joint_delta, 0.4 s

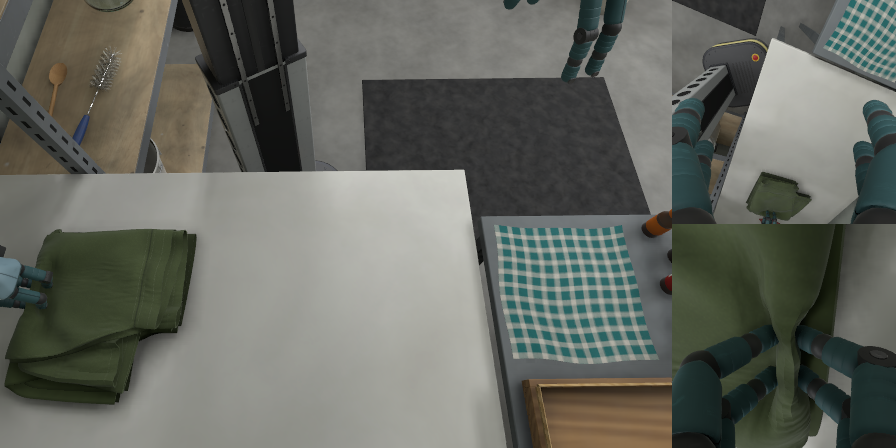R joints 35 82 -119 73 -3 18 -142, 152 -552 54, 8 14 -99, -50 -85 -16, 6, tips 19 -9 128, 19 12 127, -19 14 130, -19 -9 128. L joints 100 82 -102 134 -86 83 43, 344 259 396, -2 -10 -100, 99 -15 0, 112, tips 18 66 131, 19 -67 131, -19 -66 131, -19 66 131. Torso joints 936. Base. Camera 587 -197 790, -35 20 -91, 51 86 0

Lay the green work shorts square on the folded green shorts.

R512509493511480497515532t500477503i500520505m500517502r500479503 L500500500499501500500500t500500500i500500500m500501500r500500500 B500500500
